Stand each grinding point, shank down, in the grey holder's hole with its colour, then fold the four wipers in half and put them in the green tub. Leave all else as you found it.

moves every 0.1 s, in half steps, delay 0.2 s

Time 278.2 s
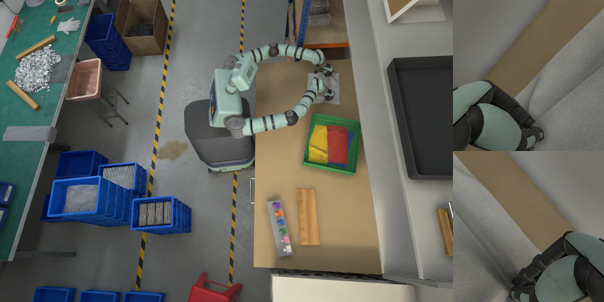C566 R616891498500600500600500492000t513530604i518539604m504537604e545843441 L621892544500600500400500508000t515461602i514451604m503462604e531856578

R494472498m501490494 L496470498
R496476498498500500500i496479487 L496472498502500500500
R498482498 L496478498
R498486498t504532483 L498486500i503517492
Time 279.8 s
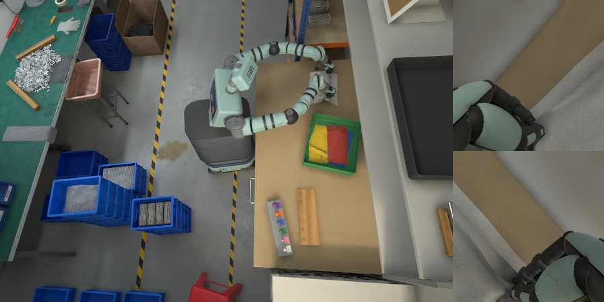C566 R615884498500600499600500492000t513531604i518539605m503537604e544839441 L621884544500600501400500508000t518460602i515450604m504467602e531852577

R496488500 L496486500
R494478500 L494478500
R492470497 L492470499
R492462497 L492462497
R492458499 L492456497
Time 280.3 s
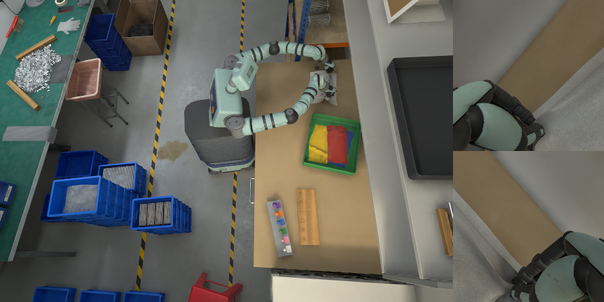C566 R615881498500600500600500492000t513531604i518539605m503537604e544838441 L620881544500600501400500508000t518460602i515450604m504467602e531850577

R492456499 L492456499
R492458499 L492456499
R492458499 L492456499
R492456497 L492456499
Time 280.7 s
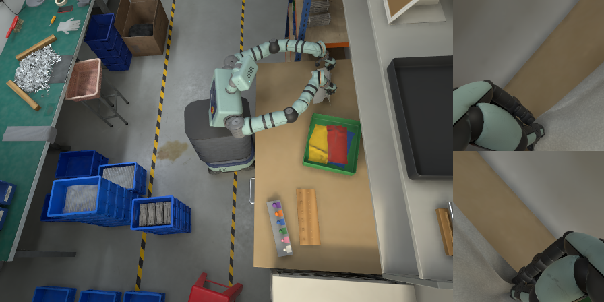C566 R614873498500600500600500492000t513531604i518539605m503537604e543833441 L619872544500600501400500508000t518460602i515450604m504467602e531845577

R490456497 L490456499
R490456499 L490456499
R492458499 L492456499
R492456499 L492458499
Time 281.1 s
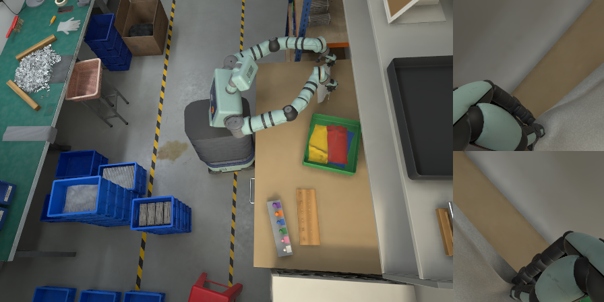C566 R613864498500600500600500492000t513531604i518539605m503537604e542829442 L618863544500600501400500508000t518460602i515450604m504467602e531841576

R492456499 L492456497
R492456499 L490456497
R490458497 L490456499
R492458497 L492458499
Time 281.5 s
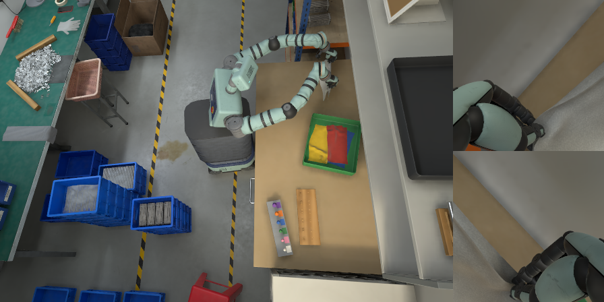C566 R612854499500600499600500492000t513531604i518539605m503537604e540825444 L617854544500600501400499508000t518460602i515450604m504467602e531836574

R492460497 L492462497
R492468499 L492466497
R494476500 L494476500
R496484498 L494484500
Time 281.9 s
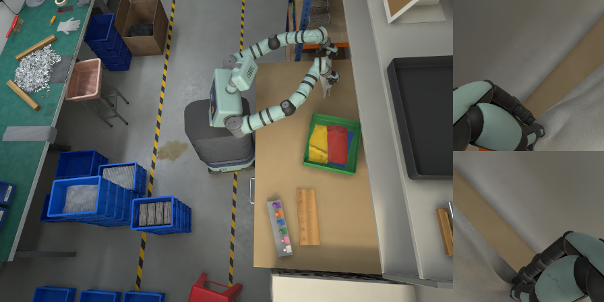C566 R611846499500600499600500492000t513531604i518539605m503537604e539822447 L616846544500600501400499508000t518460602i515450604m504467602e530831571

R496492498 L496490500
hold
hold
hold
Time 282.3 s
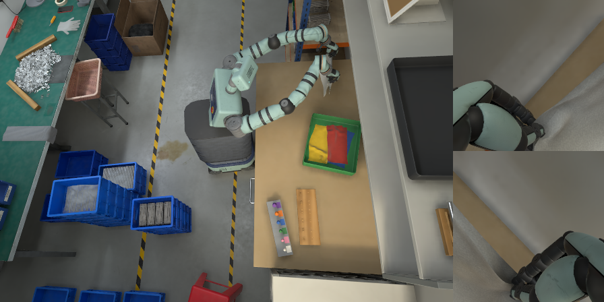C566 R611844499500600500600500492000t513531604i518540605m503537604e538821447 L616843544500600501400499508000t518460602i515450604m504467602e530830570

hold
hold
L494498500
hold
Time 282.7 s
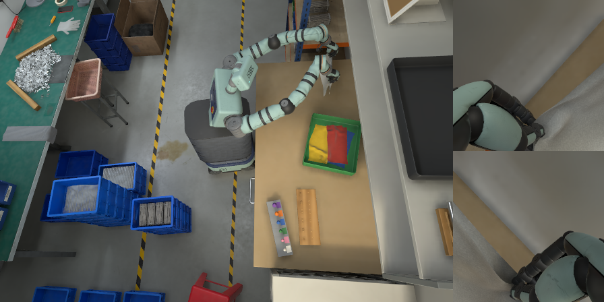C566 R611844499500600499600500492000t513531604i518540605m503537604e538821447 L616843544500600501400500508000t518460602i515450604m504467602e530830571

hold
hold
hold
hold
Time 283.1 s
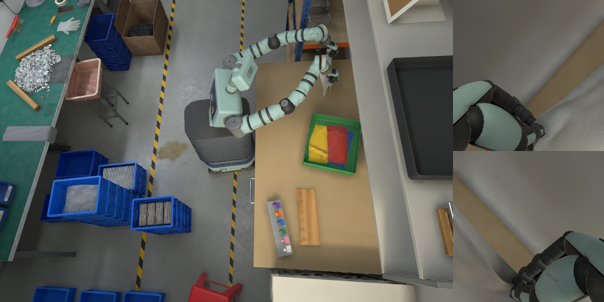C566 R611844499500600499600500492000t513531604i518540605m503537604e538821447 L616843544500600501400500508000t518460602i515450604m504467602e530830571

hold
hold
hold
hold
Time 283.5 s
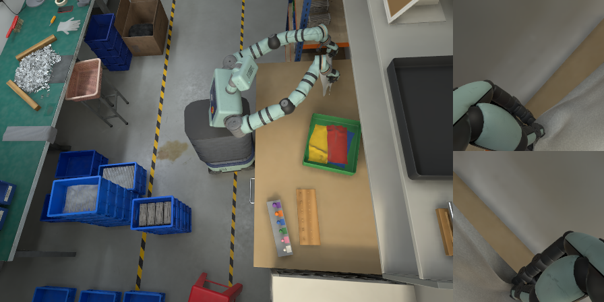C566 R611844499500600499600500492000t513531604i518540605m503537604e538821447 L616843544500600501400499508000t518460602i515450604m504467602e530830571

hold
hold
hold
hold
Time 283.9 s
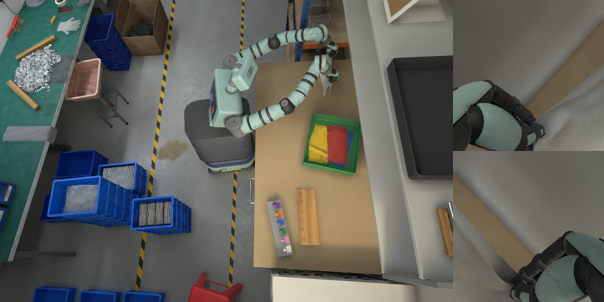C566 R611844499500600499600500492000t513531604i518540605m503537604e538821447 L616843544500600501400499508000t518460602i515450604m504467602e530830571

hold
B500499498
B501495488
B501489473
B501483457
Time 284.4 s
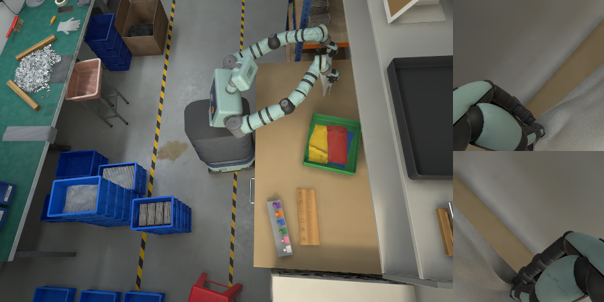C566 R611844498500600499600500491000t513531604i518540605m503537604e538821445 L616843543500600500400500509000t518460602i515450604m504467602e532830569

B502478444
B502475437
B502474435
B502475438
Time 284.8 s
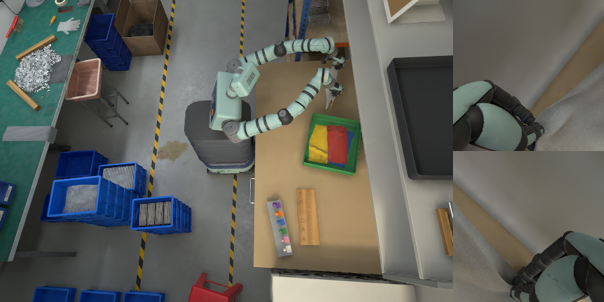C566 R611844463500600500597500477000t513531604i518540605m503537604e531821419 L623843507500600501403499523000t518460602i516450604m504467602e544830542

B502479446
B501484457
B501489472
hold
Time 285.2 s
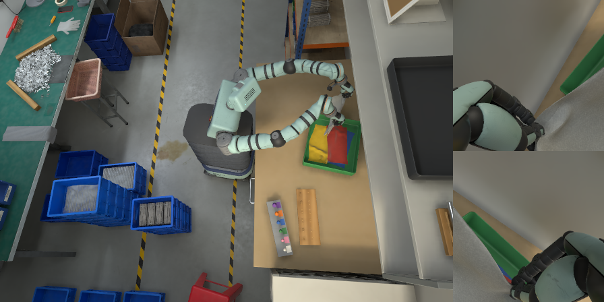C566 R605844420500600500592500460000t514531604i518540605m503537604e519821394 L624843462500600501408499540000t517460602i516450604m504468602e553830513

hold
hold
hold
hold
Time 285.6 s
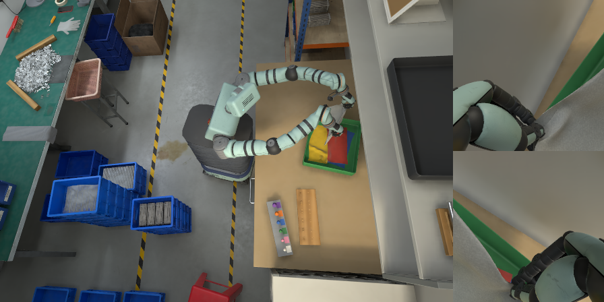C566 R603844414500600500590500457000t514531604i518540605m503537604e517821391 L624843454500600501410499543000t517460602i516450604m504468602e553830510

hold
hold
hold
hold
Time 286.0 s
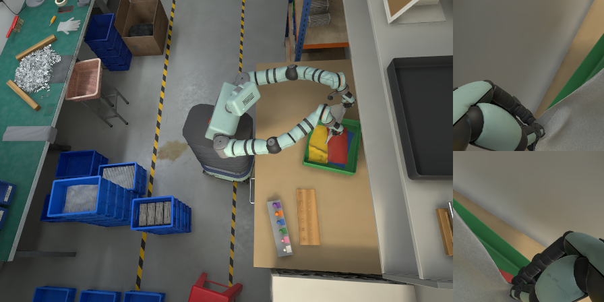C566 R603844414500600500590500457000t514531604i518540605m503537604e517821391 L624843454500600501410499543000t517460602i516450604m504468602e553830510

hold
hold
hold
hold
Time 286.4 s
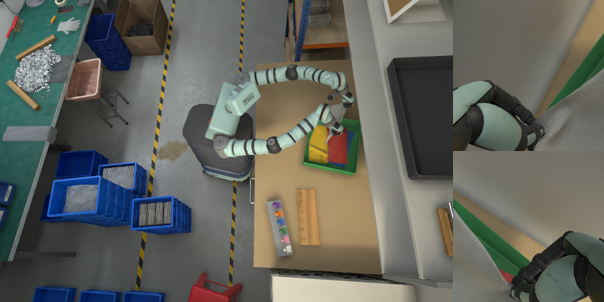C566 R603844414500600500590500457000t514531604i518540605m503537604e517821391 L624843454500600501410499543000t517460602i516450604m504468602e553830510

hold
R492498497 L492498499
R488498495500498500500 L488498497500498500500
R485498489500496500500 L480498495500496500500
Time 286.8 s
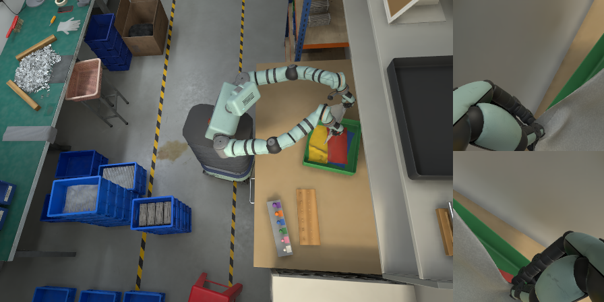C566 R603844414500600500590500457000t514531604i518540605m503537604e517821391 L624843454500600501410500543000t517460602i516450604m504468602e554831510

R481498485500496500500 L473498490500496500500
R475498482500494500500 L467498488500496500500
R473498478502492500500 L463498487500494500500
R473498478502492500500 L461498487500494500500
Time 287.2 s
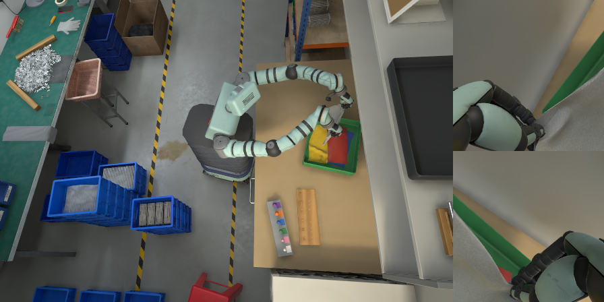C566 R600844411500600499591500459000t514531604i518540605m503537604e515821384 L620844453500600501409499540000t517460602i516450604m504468602e554831513

R471498480500494500500 L463498487500494500500
R473500480500494500500 L465498487500494500500
R473500480500494500500 L465498487500494500500
R473498478500492500500 L463498487500494500500
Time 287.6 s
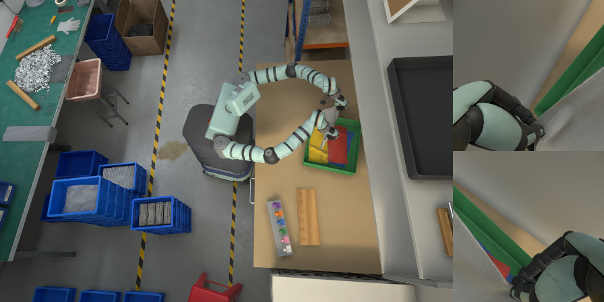C566 R595844407500600500594500465000t514531604i518540605m503537604e512821374 L612844450500600501407500536000t517460602i516450604m504468602e554831516

R473498480502492500500 L463498487500494500500
R473502482502494502500 L465500487500494500500
R473504486500496502500 L465500489500494502500
R473508490 L466502494
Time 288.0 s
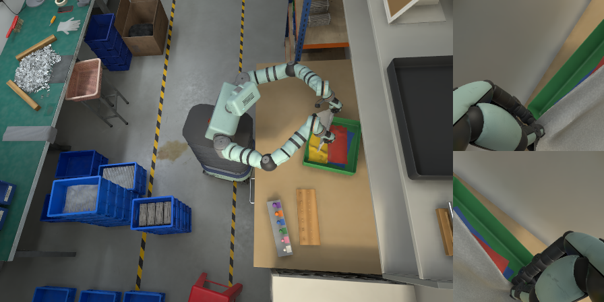C566 R589845402501600500595500470000t513531604i518540605m503537604e508822366 L605845447501600501405500531000t518460602i516450604m504468602e554830517

R472510494500498500500 L466506496500496500500
R472512498 L466512496
R472514498 L468514498
R474514498 L470516500
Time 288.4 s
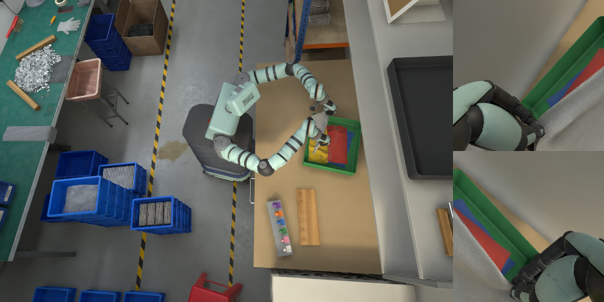C566 R584848400500600500596500472000t513531604i518540605m503537604e504823360 L597847445500600501404500528000t518460602i516450604m504468602e553829518

R478516500 L472518500
R482520501 L476522500
R486524503 L480524501
R490522503 L486524501
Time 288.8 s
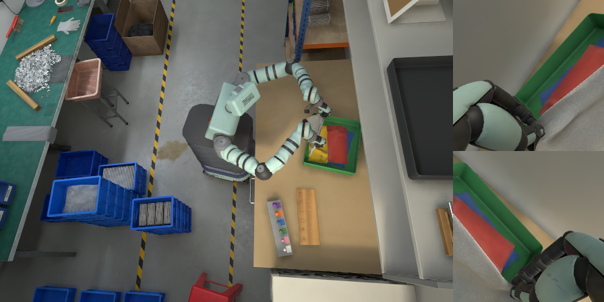C566 R579852400500600500596500472000t513531604i518540605m503537604e502824356 L591851445501600501404500528000t518460602i516450604m504468602e553831521

R492518501 L490522503
R492512501 L492514501
R494506502 L494508502
hold
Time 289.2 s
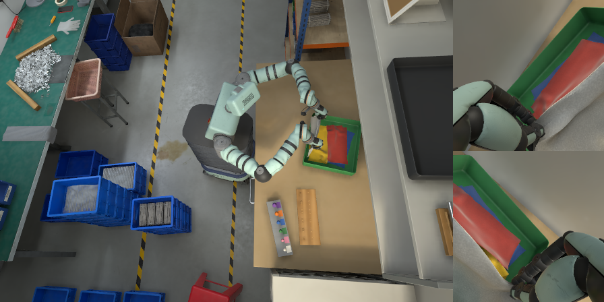C566 R577857400500600500596500472000t513531604i518540605m503537604e501826355 L589857445500600501404500528000t518460602i516450604m504468602e554833523

hold
hold
hold
hold
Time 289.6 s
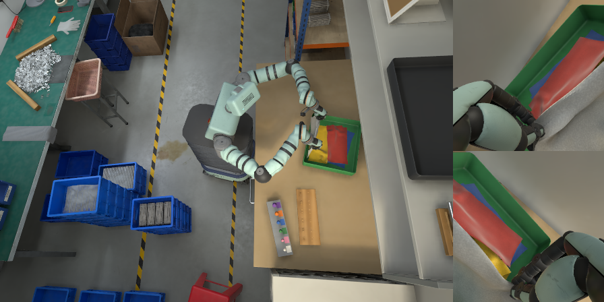C566 R577858400500600500596500472000t513531604i518540605m503537604e501826355 L589858445500600501404500528000t518460602i516450604m504468602e554833523

L500496500
R500496502
hold
hold
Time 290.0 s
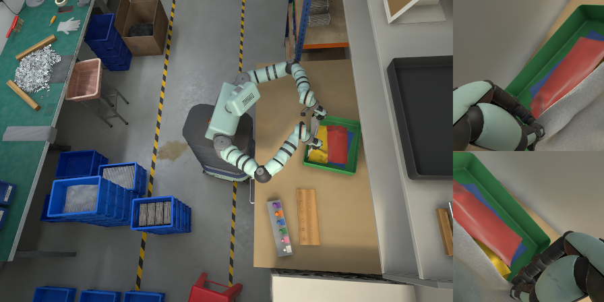C566 R577858400500600500596500472000t513531604i518540605m503537604e501826355 L589858445500600501404500528000t518460602i516450604m504468602e554833523

hold
R496496500
hold
hold
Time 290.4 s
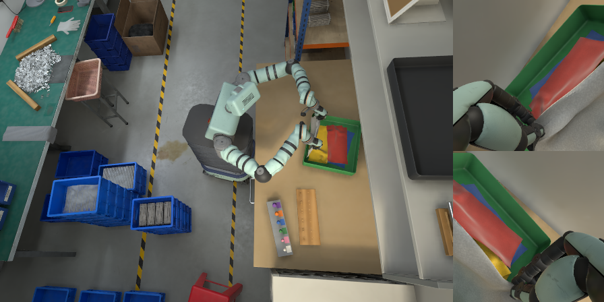C566 R577858400500600500596500472000t513531604i518540605m503537604e501826355 L589858445500600501404500528000t518460602i516450604m504468602e554833523

hold
R500498500 L500498500
R502500500 L502500498
R506504498 L506504498
R510508497 L510508497
R514510497 L514510497
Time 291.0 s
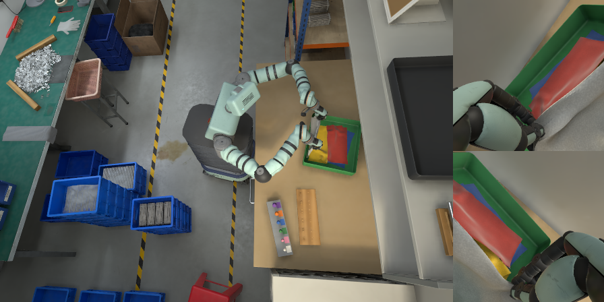C566 R578858400500600500596500472000t513531604i518540605m503537604e502827355 L590858444500600501404500528000t518460602i516450604m504468602e554834522

R516512495 L516510497
R518510495 L516510495
R516510495500500500500 L516510495500500500500
R516510495500500502500 L516510495500500502500
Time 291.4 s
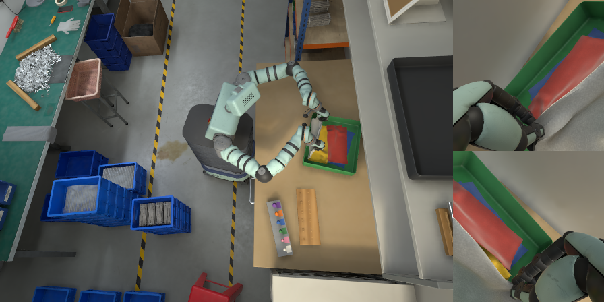C566 R582861399500600500596500472000t513531604i518540605m503537604e504829356 L593861443500600501404500528000t518460602i516450604m504468602e555837520

R518510495 L518510495
R518510495502500502500 L518510495500500502500
R518510495 L518510495
R516510495500500502500 L518510495500500502500
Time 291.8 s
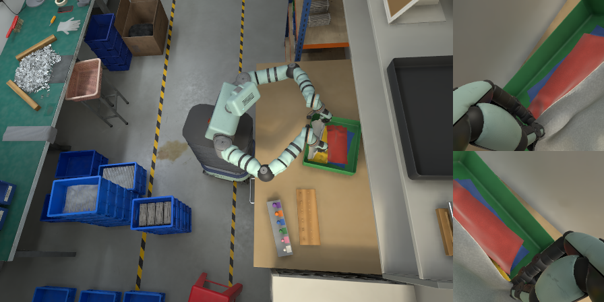C566 R586864398498600500596502472000t513531604i518540605m503537604e506832358 L598864442498600501404498528000t518460602i516450604m504468602e555839518

R516510495500500502500 L516510495
R516510495 L516510495500500502500
R516510495500500502500 L516510495
R518510495 L516510495502500502500
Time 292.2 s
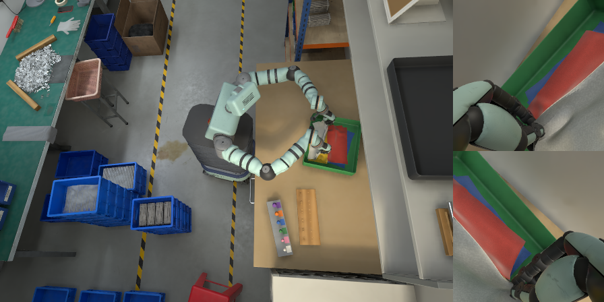C566 R590867397496600501596504472000t513531604i518540605m503537604e508834360 L602867441496600501404496528000t518460602i516450604m504468602e556841515

R518510495502500502500 L516510495
R516512495502500502500 L516510495500500502500
R514512495500500502500 L516512495500500502500
R516512495500500502500 L516512495502500502500
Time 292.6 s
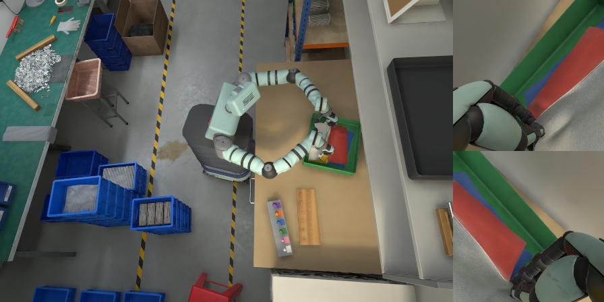C566 R595870395494600502596506472000t513532604i518540605m503537604e511836363 L607870439494600502404494528000t518460602i516450604m504468602e556843511

R516512495502500502500 L516512495
R514512497502500502500 L516512497500500502500
R514512495500500502500 L514514497
R514514495500500502500 L514512497500500502500
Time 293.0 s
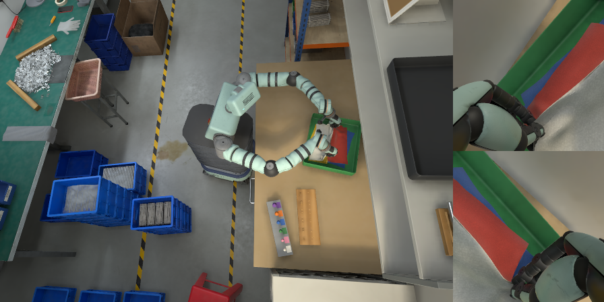C566 R599874394492600503596509472000t513532604i518540605m503537604e513839367 L611874438492600503404492528000t518460602i516450604m504468602e556844507

R514514497500500502500 L514512497
R514514497500500502500 L514514495500500502500
R512514495500502502500 L512514495502500502500
R512516497500500502500 L512514497502500502500
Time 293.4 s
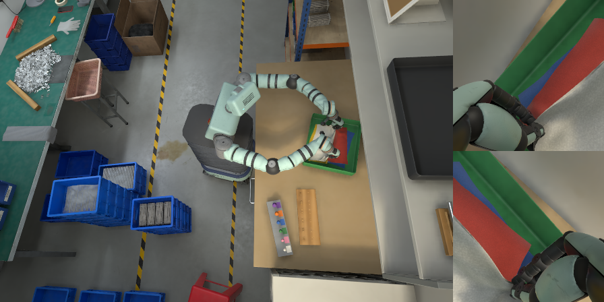C566 R603878393490599503595511472000t513532604i518540605m503537604e516841371 L615878437490599503405490528000t518460602i516450604m504468602e555846503

R510516497500500502500 L510516497500500502500
R508514497 L508516499
R506512498500500500500 L506512500500500500500
R502506500 L502506500
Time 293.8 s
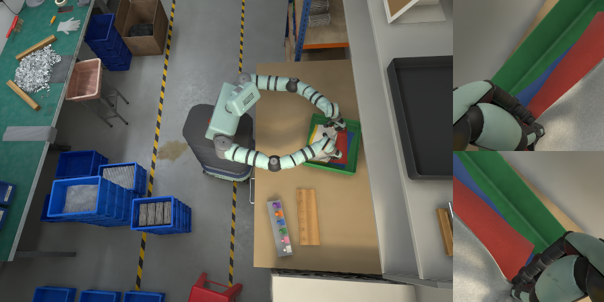C566 R606882392487599503595513472000t513532604i518540605m503537604e518843375 L618882436488599504405487528000t518460602i516450604m504468602e554847498

R500502500502500500500 L500502500500500500500
hold
R496498502500500500500 L496498502
L496498502500500500500
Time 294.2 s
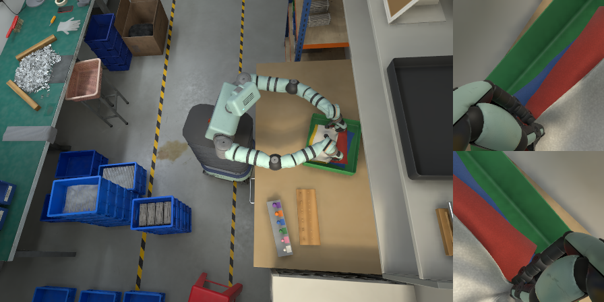C566 R608884391487599504595514472000t513532604i518540605m503537604e519844377 L620884436487599504405487528000t518460602i516450604m504468602e554848497

L496496502
hold
hold
hold
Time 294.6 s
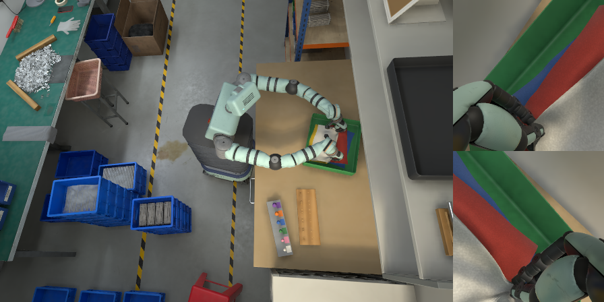C566 R608884392487599504595514472000t513532604i518540605m503537604e519844377 L620884436487599504405486528000t518460602i516450604m504468602e554848496

L494496504
R494496500
hold
hold
hold
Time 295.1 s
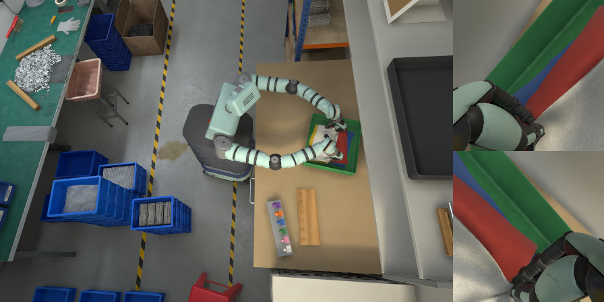C566 R608884391487599504595514472000t513532604i518540605m503537604e519844376 L620884436487599504405487528000t518460602i516450604m504468602e554848497

R496498502 L498500502
R498500502 L500502502
R500502500 L500502500
R502504498t504531484i496478487 L500502500t500477486i501518492
R502502498t502524489i497484492m501496497 L502500502t498484492i501514495m500499500
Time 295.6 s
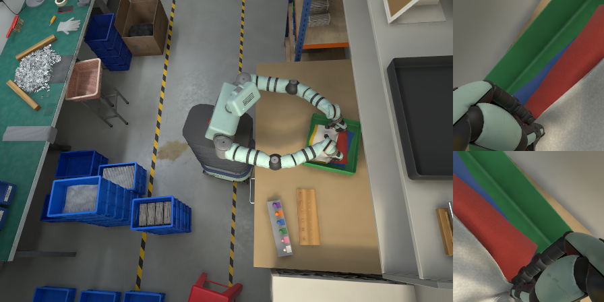C566 R608885391487599504595514472000t513532604i518540605m503537604e519845377 L620885436487599504405486528000t518460602i516450604m504468602e554848496

R500500500t500512496i499496497m500503499 L500500502t496498499i502507499m499490502
Rt499497500i500511501m499514501 L498498500t495511503i502500501m499486503
R496496502t499495500i500514501 Lt494513503i501499501m499482504
Rt499493501i499510499m499512501 L496494502500500500500t494513502i501499500m500485503
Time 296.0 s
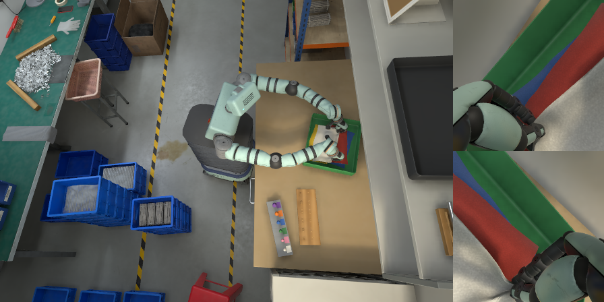C566 R609886391487599504595514472000t513532604i519542605m504540604e520845379 L621886435487599504405486528000t518461602i517449605m504463602e553848494

Rt500496501i499504500m500504501 Lt498507500i500499500m500492501
Ri500499500m500501500 Lt500502500m500499500
Rt500498500i500501500m500502500 Lt501501500i500498500m500500499
R496494500t500498500 L496496502t500501500i500497500m500499500
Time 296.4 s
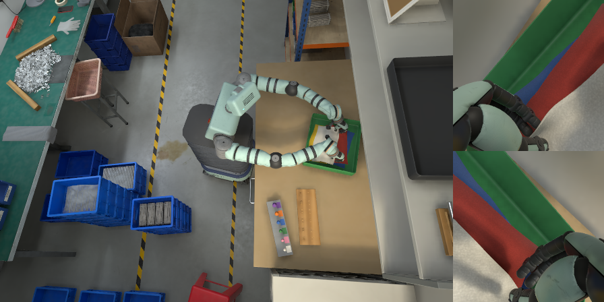C566 R609886391487599504595514472013t512527604i518553605m503552606e520845379 L621885435487599504405486528014t512474605i518449605m503447605e553848494

R496492500t500498500 L496494502t500502500m500498500
R496492500t500496500i500504500m500503500 L498492502t500504500i500496500m500496500
R498490500t500497500i500503500 L498490502t500502500i500498500m500498500
R498488500t500495500i500505500m500505500 L498488502t500505500i500495500m500495500
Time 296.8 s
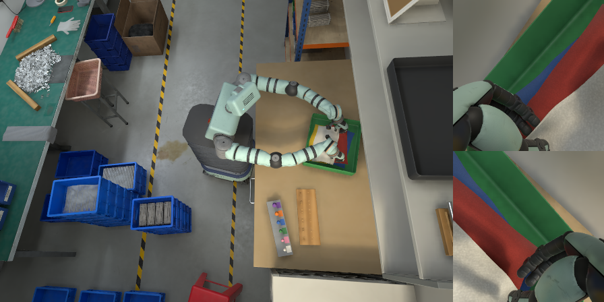C566 R610885391487599504595514472017t512525605i518554605m503554605e520845380 L622885435487599504405486528017t512475605i518446605m503446605e553848493

R498486502t500498500i500502500m500502500 L498486502t500502500i500498500m500498500
R496484502t500494500i500505500m500505500 L496482500t500506500i500494500m500494500
R496482500t500498500i500502500m500502500 L496480502t500502500i500498500m500498500
R496480500t500494500i500506500m500506500 L496480502t500507500i500494500m500494500
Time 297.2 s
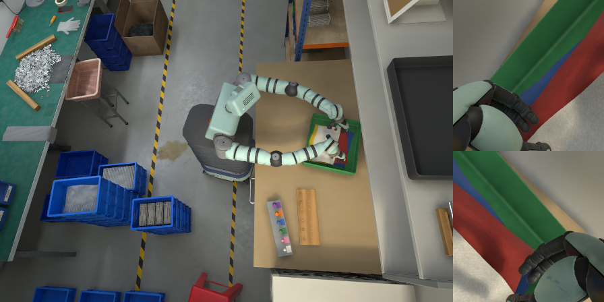C566 R611883391487599504595514472025t512521605i518558605m503558605e520843382 L622883435487599504405486528025t512479605i518442605m503442605e552846491

R494478502t501498500i500502500m501502500 L496480504t500502500i500499500m500499500
R494480502t501493500i500506500m501506500 L494482504t500507500i500494500m500494500
R494484502t500498500i500501500m500502500 L494484504t500502500i500499500m500499500
R494488502t500493500i500506500m500506500 L494486502t501506500i500494500m500494500
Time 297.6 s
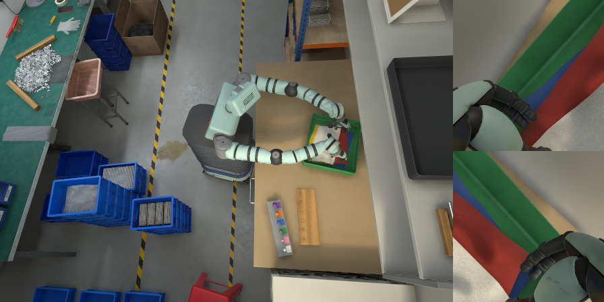C566 R611879391487599504595514472035t513516605i518563605m503563605e521841383 L623879435487599504405486528034t512484605i518437605m503437605e552844490

R494490500 L494490502t501505500i500495500m500495500
hold
Lt500502500
L494496504
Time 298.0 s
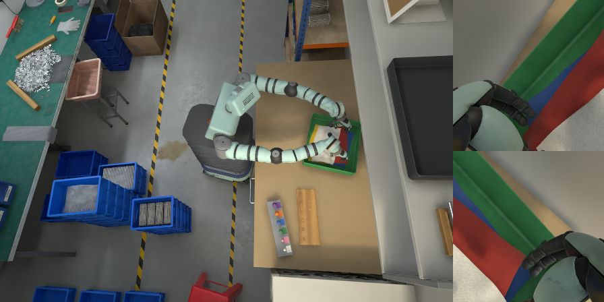C566 R611877390487599504595514472047t513509605i518569605m504569605e521841384 L623877435487599504405486528046t513490605i518431605m503431605e551843489

R492496501
hold
hold
hold
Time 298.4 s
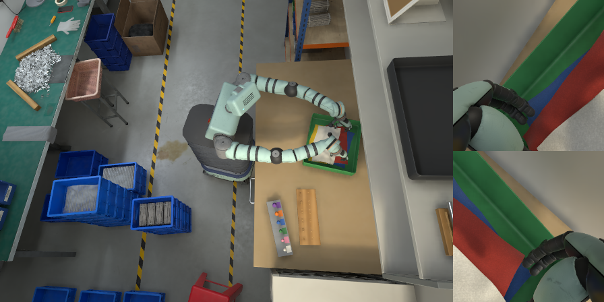C566 R611877390487599504595514472049t513508605i518570605m504570605e521841384 L623877435487599504405486528049t513491605i518430605m503430605e551843489

hold
L492498503
R492498501
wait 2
R490490501t500499500i500501500m500501500 L490490505t500501500i500498500m500499500
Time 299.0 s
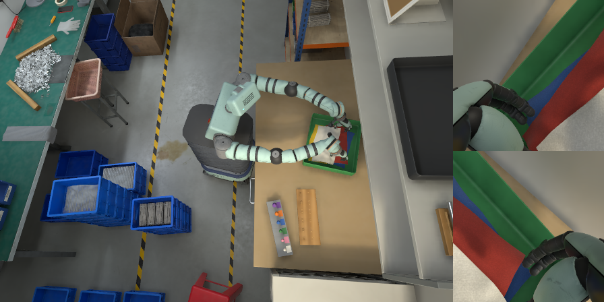C566 R611877390487599504595514472049t513508605i518570605m504570605e521841384 L623877435487599504405486528049t513491605i518430605m503430605e552843490

R486482503t500498500i500502500m500502500 L487482507500500498500t500503500i500497500m500497500
R478470504498500496500t500496500i500504500m500504500 L481472511498500496500t500504500i500496500m500496500
R470460504498500494500t500498500i500502500m500502500 L475462512498500496500
R462456503498500494500t500494500i500506500m500506500e481478457 L469454518498500494500t500505500i500495500m500495500
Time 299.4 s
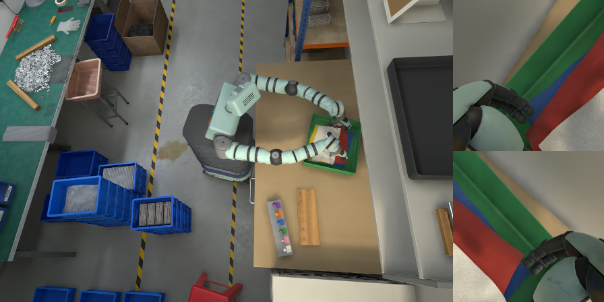C566 R609874391488599503595512472053t513507605i518572605m504572605e519839379 L621874436489599504405488528054t513494605i518428605m503428605e553843494

R456454505498500496500t500498500i500503500m500503500 L463452519498500494500t500503500i500497500m500497500
R449456506500500496500t500494500i500506500m500506500 L456458525498500496500t500506500i500495500m500495500
R445462506500500496500t500497500i500503500m500503500 L452462527498500498500t500504500e502484552
R443466506t500494500i500505500m500505500 L450466529498500498500t500505500i500495500m500495500e503484546
